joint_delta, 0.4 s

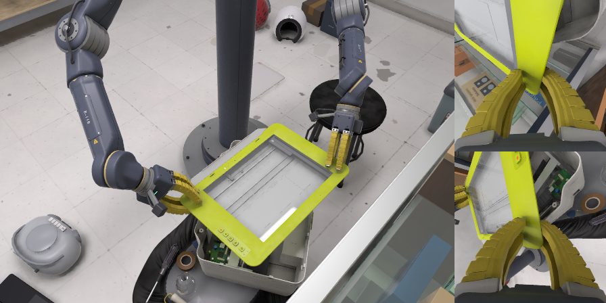R joints 26 48 -40 56 -88 70 -39, 567 -446 212, 28 65 -70, -5 -72 -69, 18. L joints 27 10 -45 74 43 -50 82, 654 -32 213, 51 -49 -71, -32 65 -68, 21. Camera 1053 -605 1031, -56 30 -77, 47 88 0

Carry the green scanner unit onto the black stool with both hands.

R443515502664436410647482 L429576534633485434562480
